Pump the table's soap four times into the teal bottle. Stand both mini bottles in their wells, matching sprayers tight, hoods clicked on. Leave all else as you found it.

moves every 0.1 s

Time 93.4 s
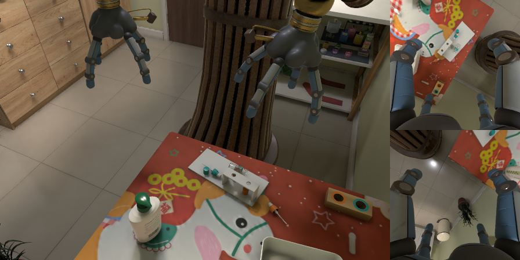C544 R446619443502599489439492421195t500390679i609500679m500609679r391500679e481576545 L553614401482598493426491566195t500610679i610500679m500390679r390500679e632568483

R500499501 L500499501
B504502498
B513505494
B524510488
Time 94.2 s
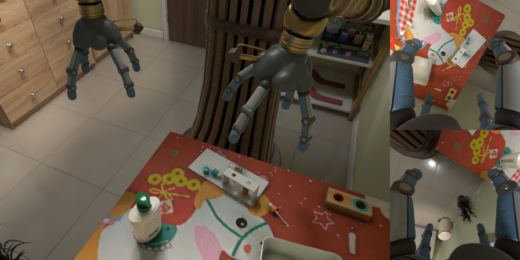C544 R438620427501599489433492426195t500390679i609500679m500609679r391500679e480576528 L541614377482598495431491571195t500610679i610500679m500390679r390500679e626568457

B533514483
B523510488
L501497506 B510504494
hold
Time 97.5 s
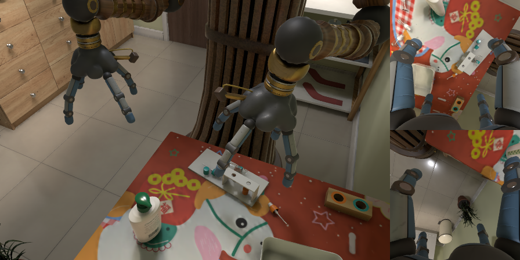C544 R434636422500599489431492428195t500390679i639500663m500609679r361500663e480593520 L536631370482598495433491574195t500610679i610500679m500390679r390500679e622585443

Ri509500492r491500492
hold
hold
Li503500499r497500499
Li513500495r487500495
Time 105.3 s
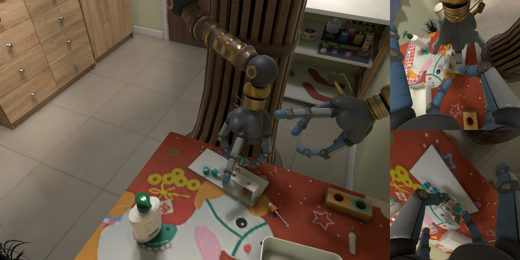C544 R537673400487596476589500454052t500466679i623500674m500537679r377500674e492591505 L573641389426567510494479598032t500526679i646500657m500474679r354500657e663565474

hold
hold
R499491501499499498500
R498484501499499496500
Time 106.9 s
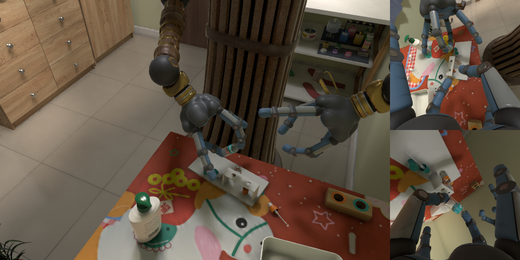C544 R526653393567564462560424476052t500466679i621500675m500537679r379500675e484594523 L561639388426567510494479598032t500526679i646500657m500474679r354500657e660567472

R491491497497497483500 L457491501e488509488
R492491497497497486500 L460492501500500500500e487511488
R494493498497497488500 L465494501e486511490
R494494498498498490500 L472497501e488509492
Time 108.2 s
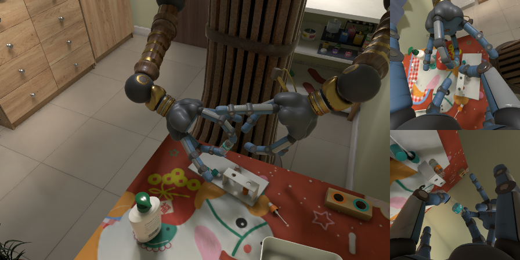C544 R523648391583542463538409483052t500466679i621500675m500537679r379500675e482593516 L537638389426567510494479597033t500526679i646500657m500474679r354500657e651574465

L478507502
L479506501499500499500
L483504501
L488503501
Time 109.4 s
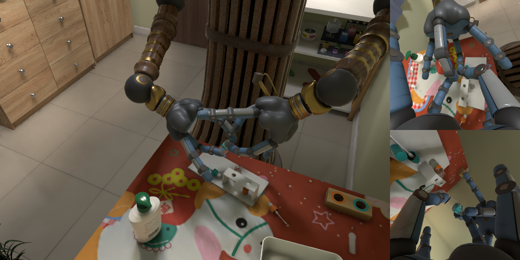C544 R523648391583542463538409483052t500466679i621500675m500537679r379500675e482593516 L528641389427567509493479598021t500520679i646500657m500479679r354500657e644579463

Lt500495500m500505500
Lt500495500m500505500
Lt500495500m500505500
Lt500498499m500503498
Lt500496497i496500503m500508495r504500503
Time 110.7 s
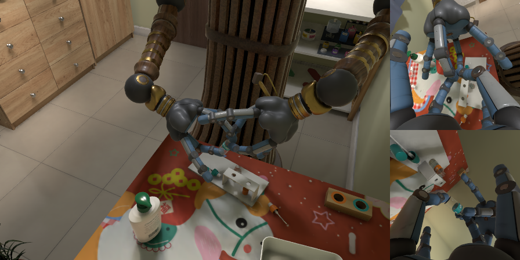C544 R523648391583542463538409483052t500466679i621500675m500537678r379500675e482593516 L528641389426567509493479598011t500515679i630500669m500485678r370500669e644579463

Rt500499500m500501500 Li492500505r508500505
Rt500499500m500501500 Li491500504r509500504
Rt500498500m500502500 Li492500504r508500504
Rt500498500m500502500
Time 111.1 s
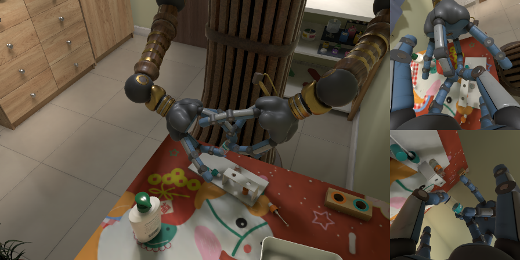C544 R523648391583542463538409483056t500464679i621500675m500539679r379500675e482593516 L528641389426567509493479598011t500515679i618500675m500485678r382500675e644579463

Rt500493500i505500497m500506500r495500497
Rt500488500i514500491m500512500r486500491
Rt500487500i519500487m500512500r481500487
Ri518500487m500508500r482500487
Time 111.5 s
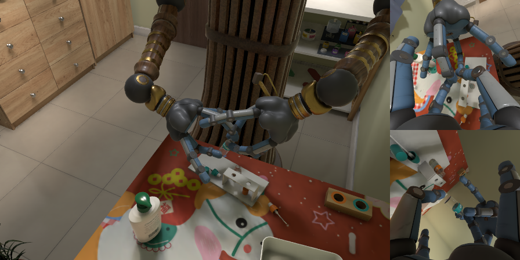C544 R523648391583542463538409483077t500452679i632500668m500549679r368500668e482593516 L528641389426567509493479598011t500515679i616500677m500485678r384500677e644579463

Ri512500490m500503500r488500490
Ri507500494r493500494
R498499502t500497500i504500497m500502500r496500497
R492496505t500492500i503500498m500508500r497500498
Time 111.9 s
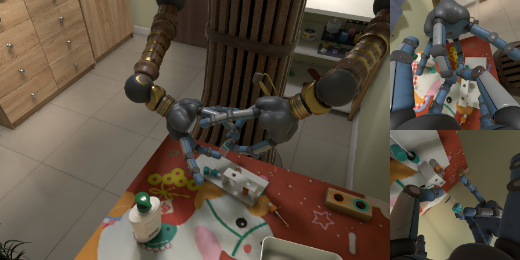C544 R522648391583542463538409483085t500448679i645500658m500552679r355500658e482593516 L528641389426567509493479598011t500515679i616500677m500485678r384500677e644579463

R485491508
R476487511
R471485514
R471485513
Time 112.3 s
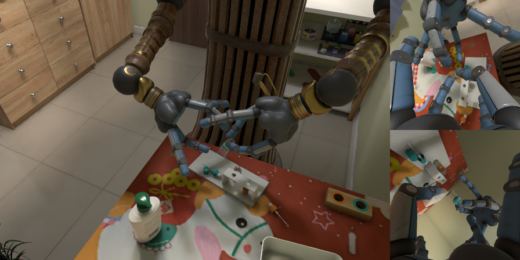C544 R514644394583542463538409483099t500441679i646500657m500559679r354500657e482593520 L528641389426567509493479598011t500515679i616500677m500485678r384500677e644579463

R476487511
R485493507
hold
R500499501
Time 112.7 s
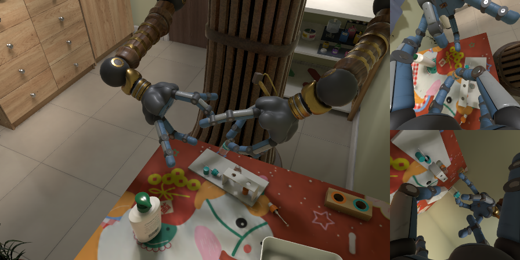C544 R506640398583542463538409483100t500441679i646500657m500560679r354500657e481593521 L528641389426567509493479598011t500515679i616500677m500485678r384500677e644579463

hold
Rt500499500
Rt500492502i495500504m500507502r505500504
Rt500476504i484500512m500523504r516500512
Rt500461502i472500518m500539502r528500518
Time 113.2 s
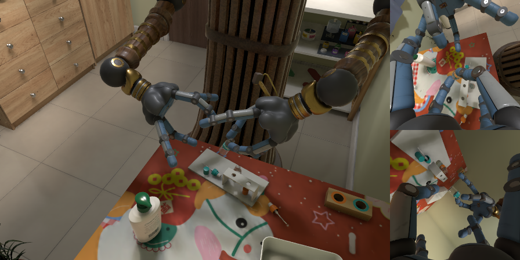C544 R506640398583542463538409483117t500431681i640500662m500568681r360500662e481593521 L528641389426567509493479598011t500515679i616500677m500485678r384500677e644579463

Rt500463499i470500517m500541498r530500517 Lt500491495m500510495
Rt500474496m500529495
Rt500486497
Ri496500501m500505498r504500501
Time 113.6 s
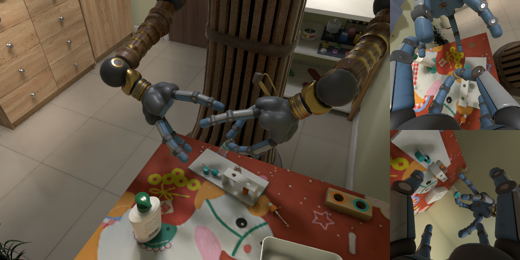C544 R506640398583542463538409483195t500392680i612500679m500608679r388500679e481593521 L528641389426567509493479598011t500515678i616500677m500484679r384500677e644579463

Ri498500500r502500500
Rt500500499
Rt500501500
Le494504504
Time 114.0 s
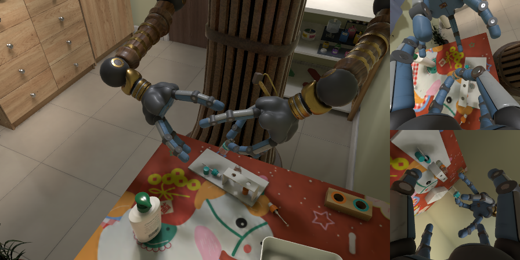C544 R506640398583542463538409483195t500390679i610500679m500609679r390500679e481593521 L528641389426567509493479598011t500515678i616500677m500484679r384500677e644579463

Le486508511
Le481510514
Le481510513
Le481509512
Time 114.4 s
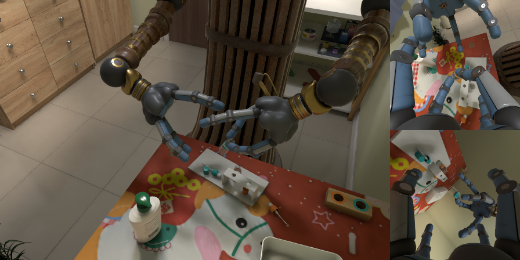C544 R506640398583542463538409483195t500390679i610500679m500609679r390500679e481593521 L528641389426567509493479598011t500515678i616500677m500484679r384500677e637582469

Le480508511
Le480508511
Le481508510
Lm501512494e481507509
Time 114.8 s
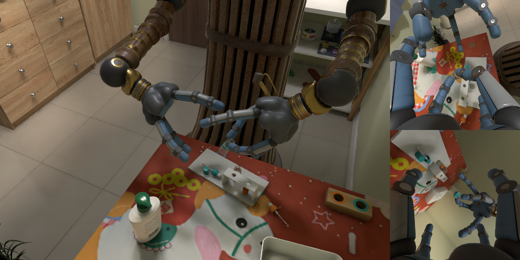C544 R506640398583542463538409483195t500390679i610500679m500609679r390500679e481593521 L528641389426567509493479598011t500515678i616500677m500484679r384500677e629586474

Le481506508
Le482505507
Le483505506
Le483505506
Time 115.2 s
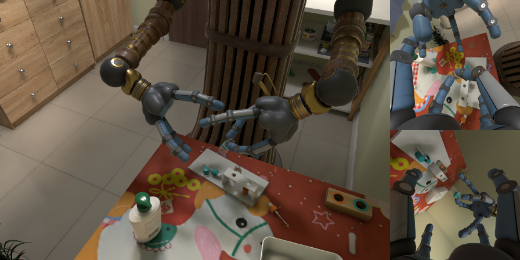C544 R506640398583542463538409483195t500390679i610500679m500609679r390500679e481593521 L528641389426567509493479598011t500515678i616500677m501484679r384500677e622588478

Le483505506
Le484504505
Le484504504
Le485503503
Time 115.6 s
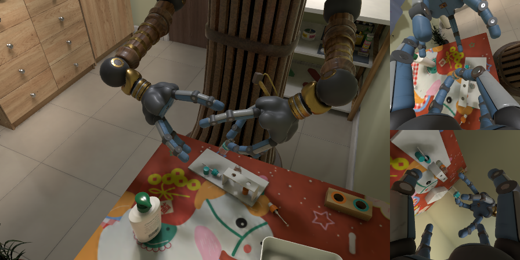C544 R506640398583542463538409483195t500390679i610500679m500609679r390500679e481593521 L528641389426567509493479598011t500515678i616500677m501484679r384500677e615589480

hold
hold
Lt500492496m499512494
hold
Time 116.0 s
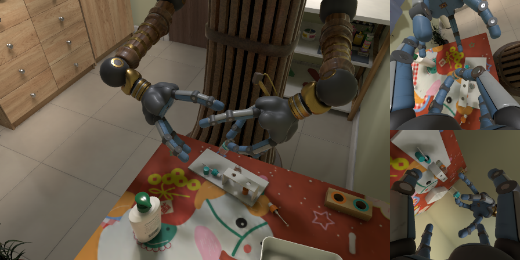C544 R506640398583542463538409483195t500390679i610500679m500609679r390500679e481593521 L528641389426567509493479598011t500515678i616500677m500484679r384500677e613590481

hold
L492501492497502497500
L484503482494505494500
L477504473492508492500
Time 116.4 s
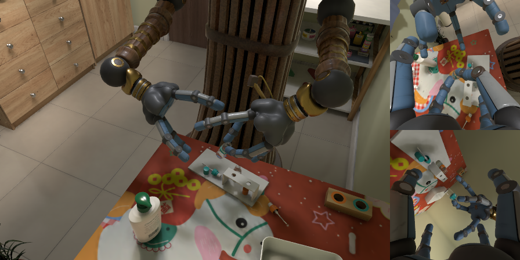C544 R506640398583542463538409483195t500390679i610500679m500609679r390500679e481593521 L525642385430571509496484599011t500515679i616500677m499484679r384500677e609591476

L472505468491510489500
L468507462490512487500
L465507459489513486500
L464506460489514486500
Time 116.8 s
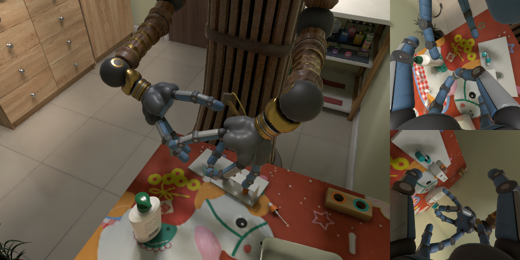C544 R506640398583542463538409483195t500390679i610500679m500609679r390500679e481593521 L513646370442581509511496599011t500515679i616500677m499484679r384500677e587593459

L466506460489514486500
R499494501503502500500 L466507459490514485500e446486456
R497486500507507499500 L466507459491515485500
R494478499510512498500 L469506460492514486500
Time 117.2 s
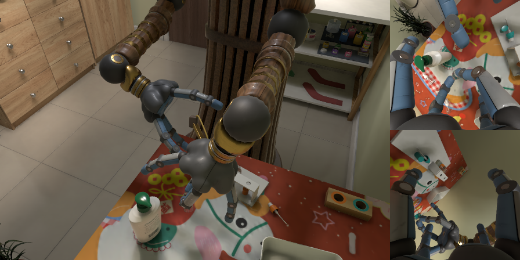C544 R505637398581544461537410476195t500390679i610500679m500609679r390500679e482593523 L496650349465593508536506593011t500515679i616500677m499484679r384500677e563587440

R492471497513516497500 L471505466494513488500
R489468496516520496500 L476504472495511490500
R485467494517523495500 L481503477496509492500
R481469493517524494500 L486502486497507494500m501512493
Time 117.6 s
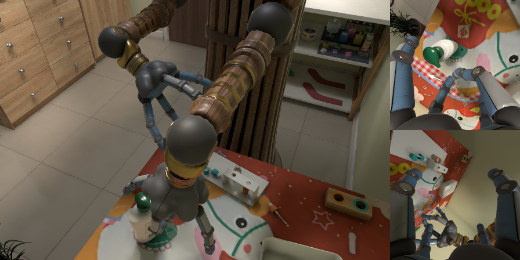C544 R499624395571550450520418447195t500390679i610500679m500609679r390500679e484593529 L485653336481598507553505585011t500515679i616500677m499484679r384500677e548577424

R478472491517525493500 L490500497497504496500
R475478489516527491500 L494500502
R472483488514528491500 L498500503
R468488486513527490500 L501499502500500500500
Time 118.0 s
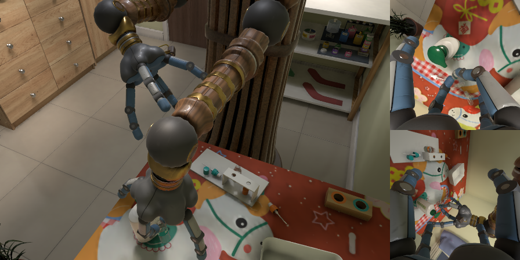C544 R487614390554556437484434427195t500390679i610500679m500609679r390500679e484593531 L482653335484599505557505582011t500515679i616500677m500485679r384500677e545575422

R465492484512527489500 L501499501
R463496483510528489500
R463499483509529489500
R464503484507529488500
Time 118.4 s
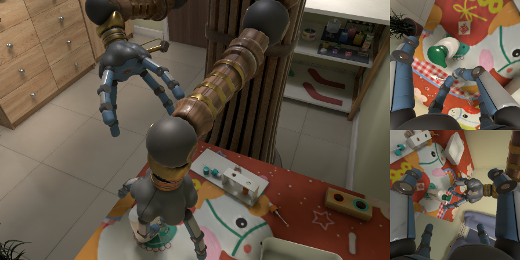C544 R470613382535560428443453433195t500390679i610500679m500609679r390500679e483594527 L482653335485599505557505582011t500515679i616500677m500485679r384500677e545575422

R467508486506529487500
R472515488505529487500
R476522489503529487500
R481529492501529487500
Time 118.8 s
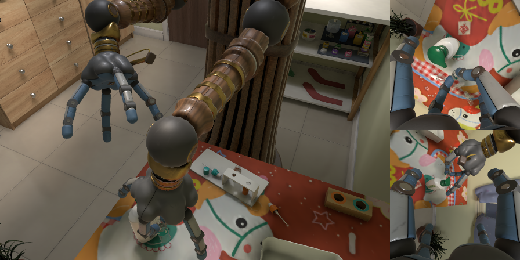C544 R455619375515561422411473463195t500390679i610500679m500609679r390500679e483594526 L482653335485599505557505582011t500515679i616500677m500485679r384500677e545575422

R486535494500528487500
R490535496499525488500
R492532497498521489500
R494526496498518491500
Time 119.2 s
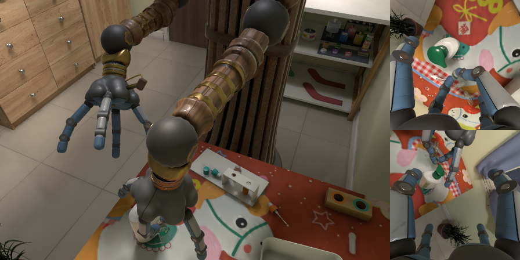C544 R449634373496559419400492499195t500390679i610500679m500609679r390500679e485593529 L482653335485599505557505582011t500515679i616500677m500485679r384500677e545575422

R497518493498515493500
R498511491498510496500
R499506490499504498500
R499502493
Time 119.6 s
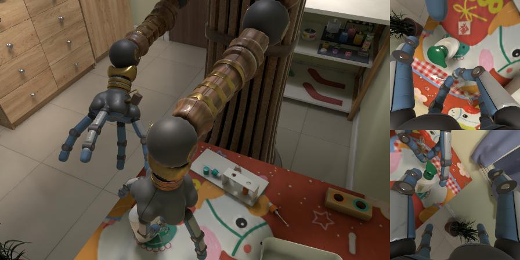C544 R447639368488557419401500515195t500390679i610500679m500609679r390500679e485593526 L482653335485599505557505582011t500515679i616500677m500485679r384500677e545575422

hold
hold
hold
hold
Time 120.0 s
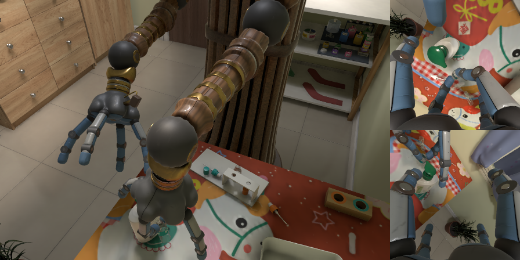C544 R447640368488558419401500515195t500390679i610500679m500609679r390500679e484593525 L482653335485599505557505582011t500515679i616500677m500485679r384500677e545575422

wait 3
L501499501
R501499501
hold
L501499500
hold
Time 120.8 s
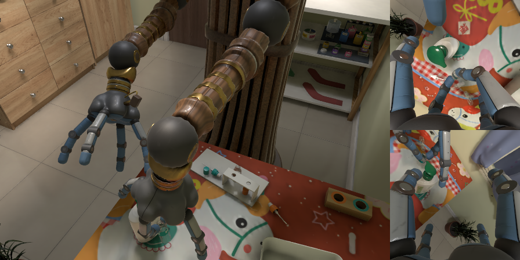C544 R447640368488558419401500515195t500390679i610500679m500609679r390500679e484593525 L483653335485599505557505582011t500515679i616500677m500485679r384500677e545575422

hold
R499500494 L497499507499502500500
R498502484 L492499515498505499500
R497503477 L489499517498506499500
